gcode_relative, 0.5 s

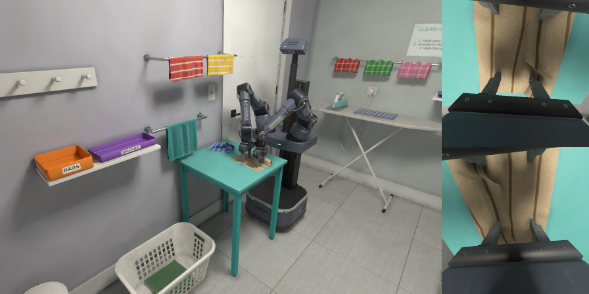R 480 -19 16, -7 0 -100, 100 -3 -7, 62. L 480 99 16, -7 0 -100, -100 3 7, 61. Base. Camera 1764 925 796, -67 -62 -40, -68 73 1

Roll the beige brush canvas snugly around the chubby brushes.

T1 G91 G1 X21.2 Y-8.9 Z9.7 A0.0 B-1.6 C0.0 S36.2
T2 G91 G1 X25.4 Y-2.9 Z9.2 A-0.1 B-1.9 C0.0 S35.8
